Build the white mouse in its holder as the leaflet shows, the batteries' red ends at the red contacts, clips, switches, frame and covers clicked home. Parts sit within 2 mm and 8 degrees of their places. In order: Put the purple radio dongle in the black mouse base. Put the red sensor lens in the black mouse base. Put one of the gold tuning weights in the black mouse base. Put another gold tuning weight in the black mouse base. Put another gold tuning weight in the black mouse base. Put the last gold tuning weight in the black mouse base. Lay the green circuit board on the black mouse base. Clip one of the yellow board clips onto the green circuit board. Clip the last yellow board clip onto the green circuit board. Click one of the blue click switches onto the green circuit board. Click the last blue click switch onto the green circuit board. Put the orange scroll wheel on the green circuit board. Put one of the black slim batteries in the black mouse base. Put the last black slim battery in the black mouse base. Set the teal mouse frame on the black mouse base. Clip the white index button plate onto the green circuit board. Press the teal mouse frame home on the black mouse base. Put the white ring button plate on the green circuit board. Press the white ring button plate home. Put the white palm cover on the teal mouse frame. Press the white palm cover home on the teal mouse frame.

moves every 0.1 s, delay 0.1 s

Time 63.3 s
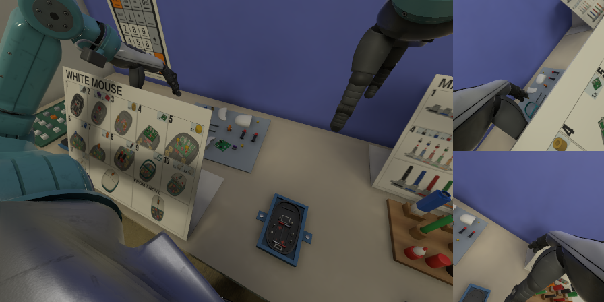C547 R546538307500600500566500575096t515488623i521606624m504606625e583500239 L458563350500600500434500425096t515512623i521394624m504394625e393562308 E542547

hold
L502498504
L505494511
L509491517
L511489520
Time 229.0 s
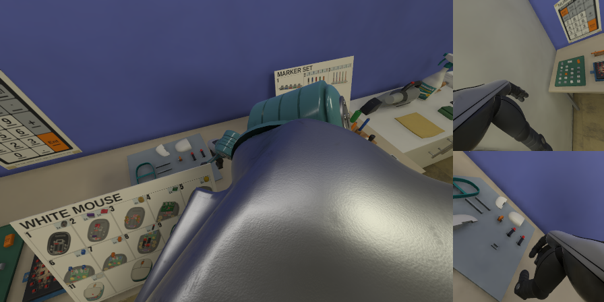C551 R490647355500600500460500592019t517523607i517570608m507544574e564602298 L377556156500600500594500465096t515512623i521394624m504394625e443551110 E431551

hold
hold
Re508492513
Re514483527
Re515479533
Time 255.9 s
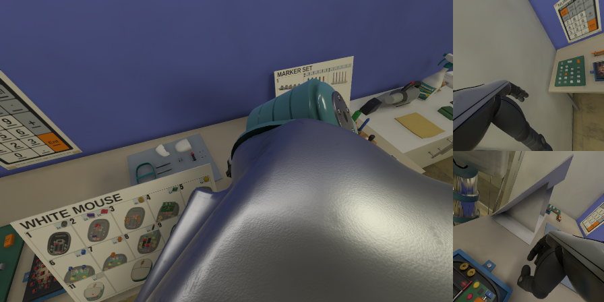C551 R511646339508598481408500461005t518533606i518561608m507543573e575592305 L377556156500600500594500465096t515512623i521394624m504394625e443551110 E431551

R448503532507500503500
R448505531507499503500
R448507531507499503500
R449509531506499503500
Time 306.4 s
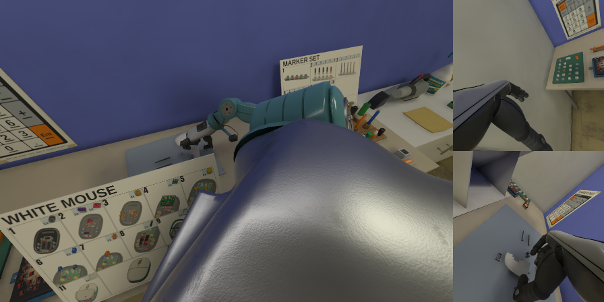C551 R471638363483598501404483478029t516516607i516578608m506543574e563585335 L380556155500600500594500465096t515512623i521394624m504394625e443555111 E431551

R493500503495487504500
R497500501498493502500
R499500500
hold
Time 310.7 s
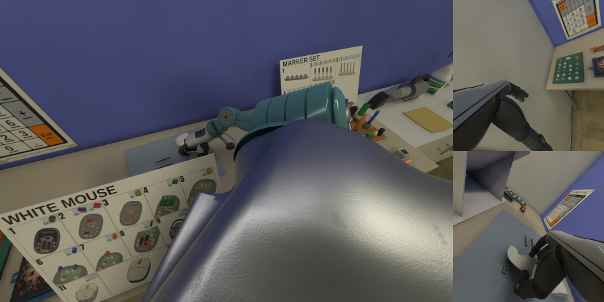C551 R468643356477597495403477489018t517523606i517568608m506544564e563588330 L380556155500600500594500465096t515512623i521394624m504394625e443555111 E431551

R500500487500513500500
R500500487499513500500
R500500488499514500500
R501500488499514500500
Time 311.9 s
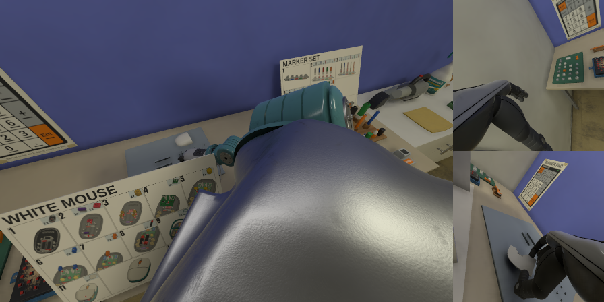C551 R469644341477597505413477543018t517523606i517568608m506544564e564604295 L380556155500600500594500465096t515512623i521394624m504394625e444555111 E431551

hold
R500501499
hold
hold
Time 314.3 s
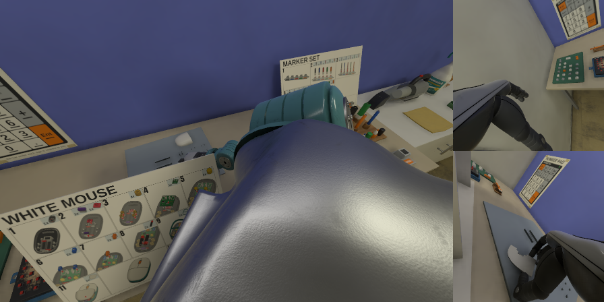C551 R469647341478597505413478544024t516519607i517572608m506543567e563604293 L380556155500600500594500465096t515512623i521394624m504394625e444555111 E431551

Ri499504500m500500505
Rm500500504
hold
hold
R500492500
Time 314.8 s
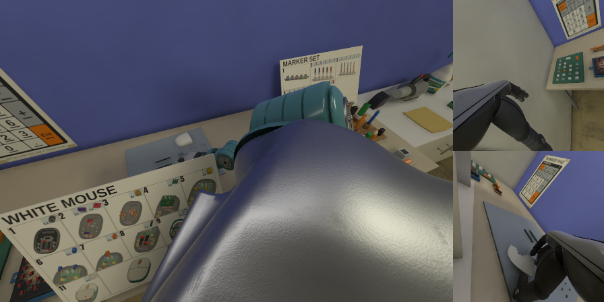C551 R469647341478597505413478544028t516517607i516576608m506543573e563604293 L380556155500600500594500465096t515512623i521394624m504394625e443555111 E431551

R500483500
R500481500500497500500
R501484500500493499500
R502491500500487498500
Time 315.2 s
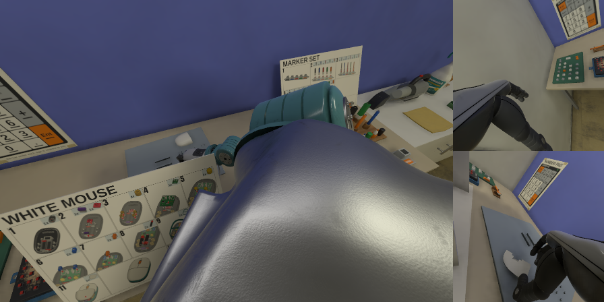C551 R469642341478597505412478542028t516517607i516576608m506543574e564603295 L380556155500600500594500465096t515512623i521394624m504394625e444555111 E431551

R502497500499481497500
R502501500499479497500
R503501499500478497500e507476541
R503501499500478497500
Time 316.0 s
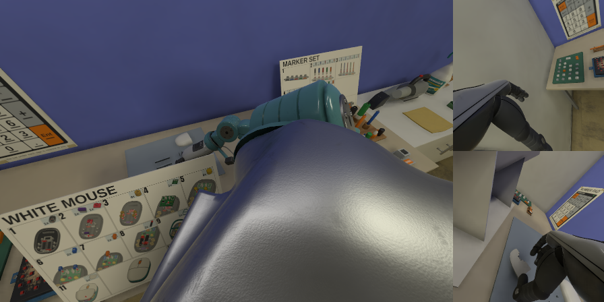C551 R471640340487599495402486488028t516517607i516576608m506543574e569586327 L380556155500600500594500465096t515512623i521394624m504394625e443555111 E431551

R502501498501478498500
R503501498502479497500
R502501499502479497500
R502501499502479498500
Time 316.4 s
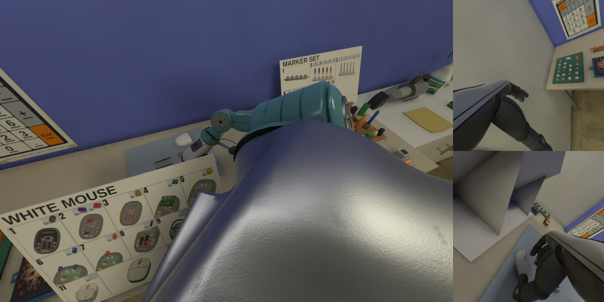C551 R472641339492600494410490457028t516517607i516576608m506543574e564581337 L380556155500600500594500465096t515512623i521394624m504394625e443555111 E431551

R503501498502479498500
R503501498502478498500
R502501498502478498500
R502501498503479498500
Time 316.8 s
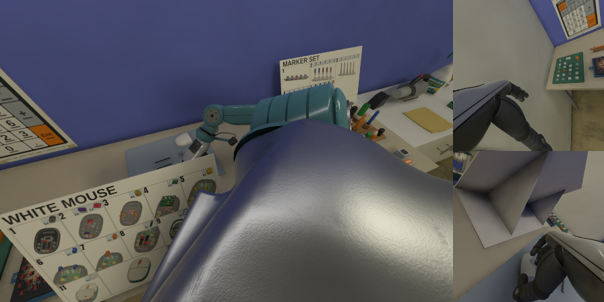C551 R474641338497600495429494430028t516517607i516576608m506543574e557578344 L380556155500600500594500465096t515512623i521394624m504394625e443555111 E431551

R503501498503480499500
R503501498502482499500
R502500499502486499500
R501500500501492499500
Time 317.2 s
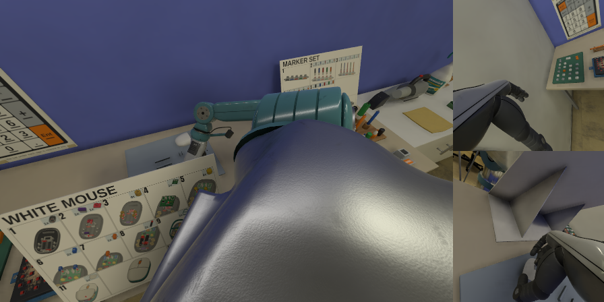C551 R475642337499600499452499412028t516517607i516576608m506543574e551577348 L380556155500600500594500465096t515512623i521394624m504394625e443555111 E431551

hold
hold
hold
hold
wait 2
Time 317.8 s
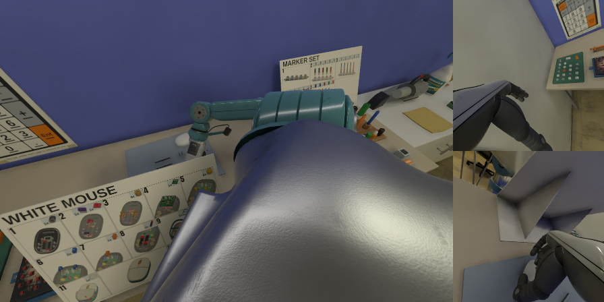C551 R475642338500600500459500409028t516517607i516576608m506543574e549577349 L380556155500600500594500465096t515512623i521394624m504394625e443555111 E431551

R500504499500501500500t501507500i501494500
R499508499500502500500t501512499i501489500
R499510499500503500500t501512499i501488500
R500510500i502488500
R500509500i501495500
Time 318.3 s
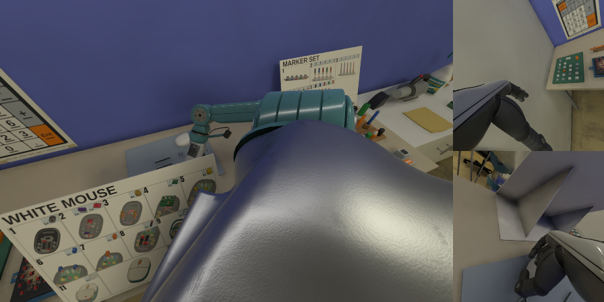C551 R475645337500600500456500410013t517527606i517567608m506543574e549579348 L380556155500600500594500465096t515512623i521394624m504394625e443555111 E431551

R500508500500501501500t501503500i501495500
R500508500t500505500i500496500
R500507500t500499500i500497499
R500504500t501505497i502490495m500500498
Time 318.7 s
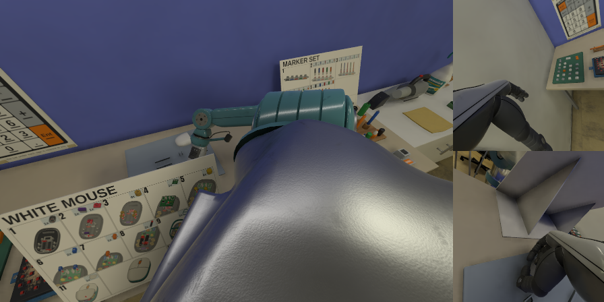C551 R475648337500600499455499411004t518532606i518560608m506543574e549581347 L380556155500600500594500465096t515512623i521394624m504394625e443555111 E431551

R500502500t500501500i500499500m500500501
Rt500503501
Rt500502500i500500501m500500501
Rt501509495i502492495m500500497
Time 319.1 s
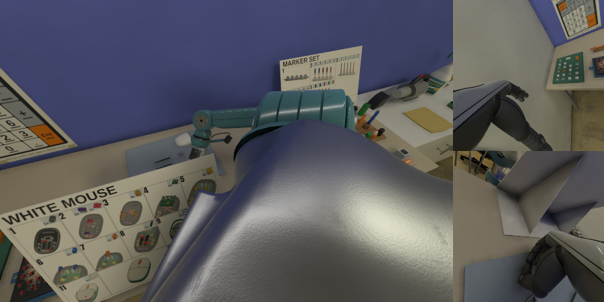C551 R475650337500600500455499411000t518535606i519556607m506543574e549582346 L380556155500600500594500465096t515512623i521394624m504394625e443555111 E431551

Rt500501500i500501500m500501500
Rm500500501
hold
hold
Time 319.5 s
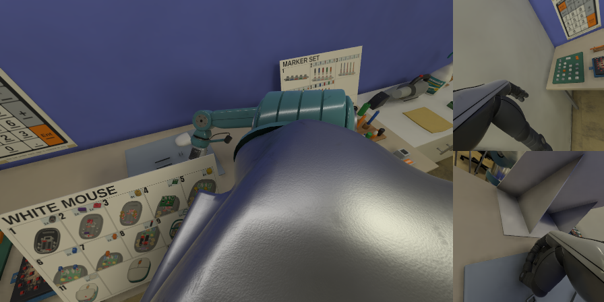C551 R475650337500600500455499411000t518538605i519555607m506544574e549582346 L380556155500600500594500465096t515512623i521394624m504394625e443555111 E431551

R498500501i499501501
R496500502
R496499502
R497498502
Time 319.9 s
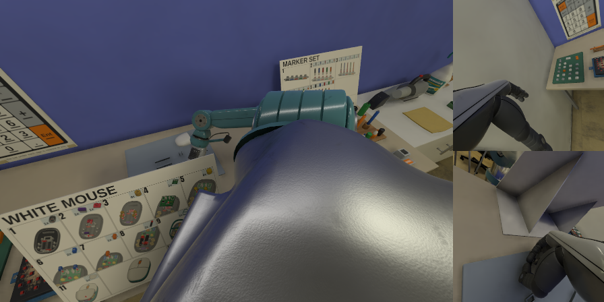C551 R474649338500600500455499411000t518537606i518557608m506543574e548582346 L380556155500600500594500465096t515512623i521394624m504394625e443555111 E431551

R498497502
R498496502
R497495502
R496495502
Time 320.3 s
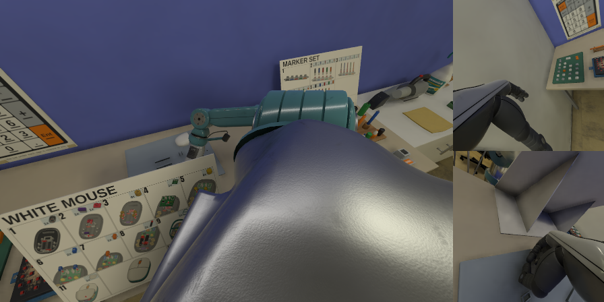C551 R473648338500600500455499411000t518537606i518557608m506543574e547582347 L380556155500600500594500465096t515512623i521394624m504394625e443555111 E431551

R496495502
R497496502
R497496503
R496496503
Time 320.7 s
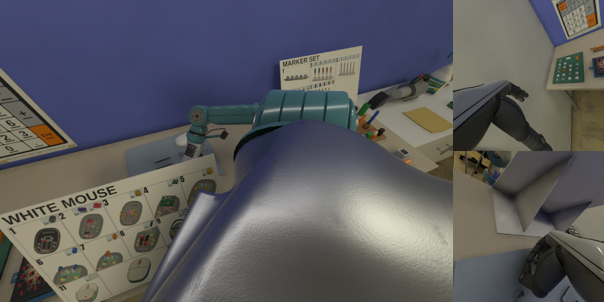C551 R472646339500600500455499411000t518537606i518557608m506543574e546581347 L380556155500600500594500465096t515512623i521394624m504394625e443555111 E431551

R495496502
R495496502
R495496503
R495496503
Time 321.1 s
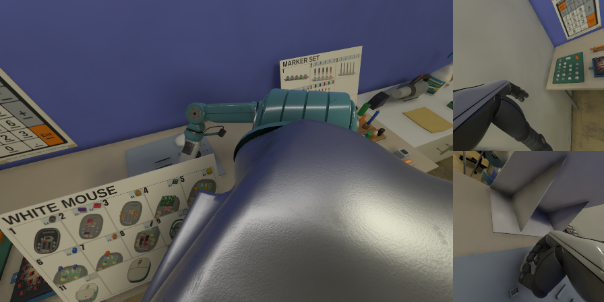C551 R470644340500600500455500411000t518537606i518557608m506543574e544581348 L380556155500600500594500465096t515512623i521394624m504394625e443555111 E431551

R494497503
R494498503
R494499503
R494499503
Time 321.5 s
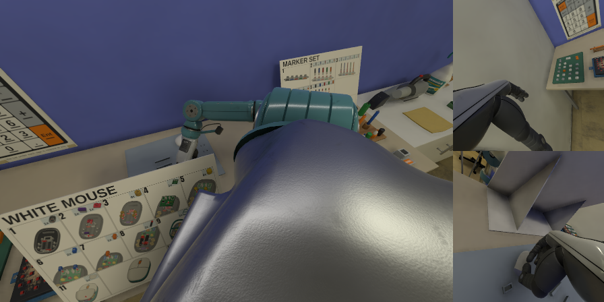C551 R467643342500600500455500411000t518537606i518557608m506543574e542582349 L380556155500600500594500465096t515512623i521394624m504394625e443555111 E431551

R494499503
R494500503
R494501503
R494501503
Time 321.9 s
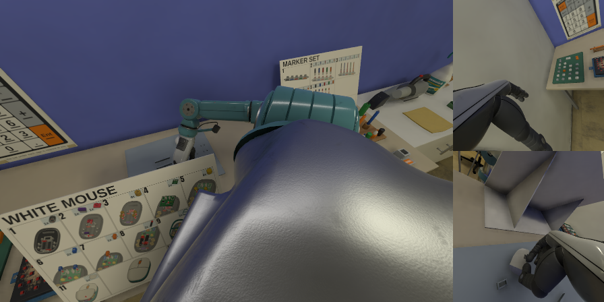C551 R465643343500600499455499411000t518537606i518557608m506543574e539583349 L380556155500600500594500465096t515512623i521394624m504394625e443555111 E431551

R494500503
R494499503
R494499504
R493500504
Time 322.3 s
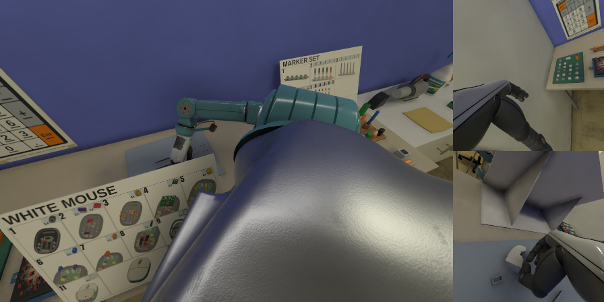C551 R462643344500600500455500411000t518537606i518557608m506543574e536584349 L380556155500600500594500465096t515512623i521394624m504394625e443555111 E431551

R493501503
R494501503
R494501503
R495502503
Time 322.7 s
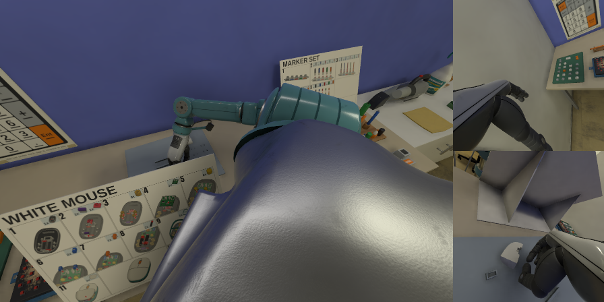C551 R459643346500600500455499411000t518537606i518557608m506543574e533585349 L380556155500600500594500465096t515512623i521394624m504394625e443555111 E431551

R497501501
hold
R500500500
hold
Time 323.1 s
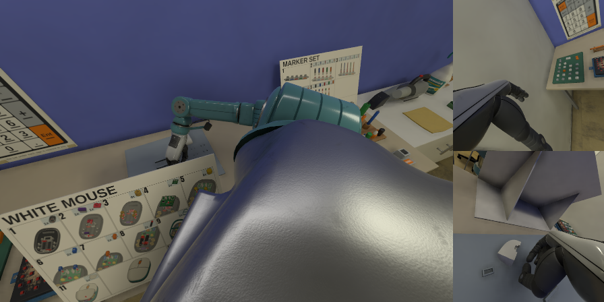C551 R458644346500600500455499411000t518537606i518557608m506543574e532585348 L380556155500600500594500465096t515512623i521394624m504394625e443555111 E431551

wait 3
R500493500500502498500t500494501i500506500
R501486500498505497500t499489501i499511500
R501489500496509496500t498484500i498515499
R502497500495513494500t498487501i498514500
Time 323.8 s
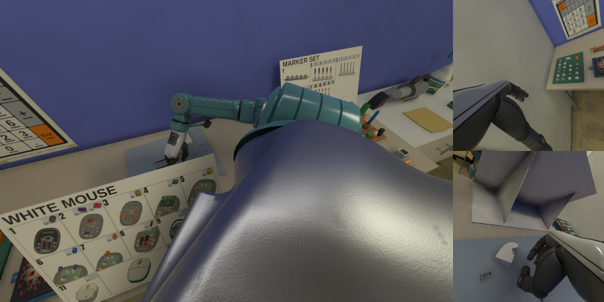C551 R458640346503600498451499413010t517529607i518565608m506543574e532584349 L380556155500600500594500465096t515512623i521394624m504394625e443555111 E431551

R502500500494515493500t498490501
R503501500493516493500t499495500
R504501500492516493500i500501500
R504501500492515494500t501500499
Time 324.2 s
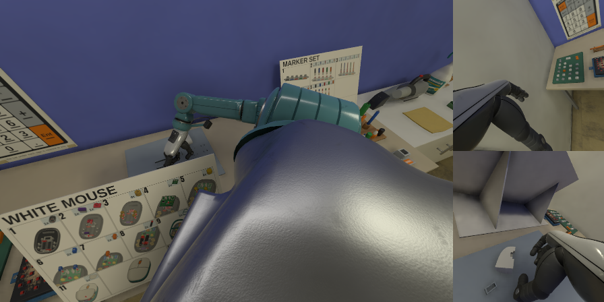C551 R460640346511598487432498426028t515517607i516576608m506543574e534584349 L380556155500600500594500465096t515512623i521394624m504394625e443555111 E431551

R503501500492515494500
R503502500492515495500
R503501500492515496500
R504501500491515496500
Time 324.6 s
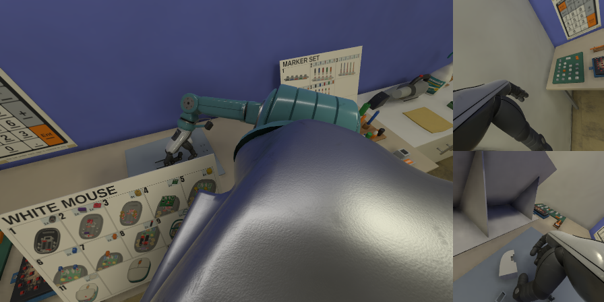C551 R461640345515595472417496444027t516518607i516576608m506543574e536585348 L380556155500600500594500465096t515512623i521394624m504394625e443555111 E431551

R504501500491516496500
R504502500491516497500
R505502500491515498500
R505502500490515498500
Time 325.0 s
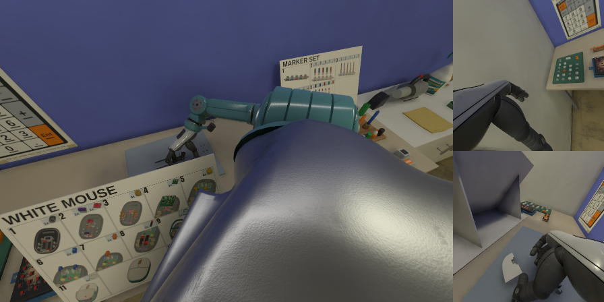C551 R463641345511589456406495465027t516518607i516576608m506543574e540585346 L380556155500600500594500465096t515512623i521394624m504394625e443555111 E431551

R505502500490515498500
R505502500490515499500
R505501499490515500500
R505502499491515500500
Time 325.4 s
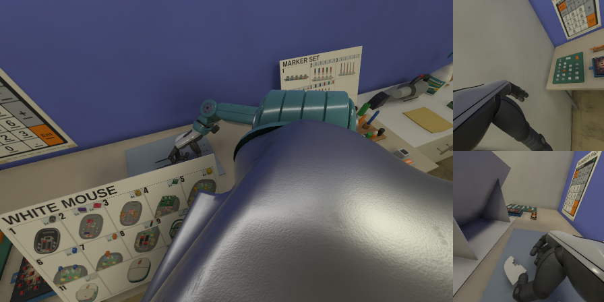C551 R464641344501581442401493488027t516518607i516576608m506543574e546587343 L380556155500600500594500465096t515512623i521394624m504394625e443555111 E431551

R505502499491515501500
R505502499490515502500
R505502499490515502500
R505502499491515502500
